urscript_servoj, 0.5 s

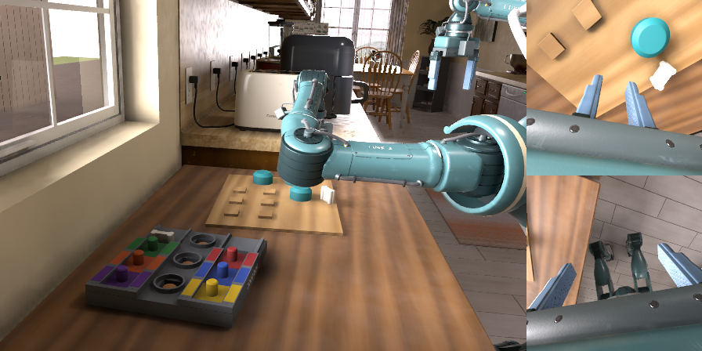R joints 146 12 -116 75 -36 98 -127, 414 -47 298, 0 0 -100, 0 -100 0, 110. L joints 94 76 -75 109 97 -108 48, 391 380 96, 0 0 -100, 24 -97 0, 32. Torso joints 245. Base. Camera -530 900 416, 87 -39 -30, -39 -92 4
servoj([2.5533, 0.2120, -2.0213, 1.3046, -0.6202, 1.7040, -2.2134]) # right
rq_move(0) # right
servoj([1.6407, 1.3202, -1.3099, 1.9018, 1.6966, -1.8778, 0.8439]) # left
rq_move(182) # left
set_torso([0.245])
set_base([0.000, 0.000, 0.0000])

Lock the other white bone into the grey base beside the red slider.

servoj([1.5691, 1.1192, -1.3237, 1.9291, 1.6566, -1.7997, 0.8828]) # left
set_base([0.000, 0.000, -0.0003])
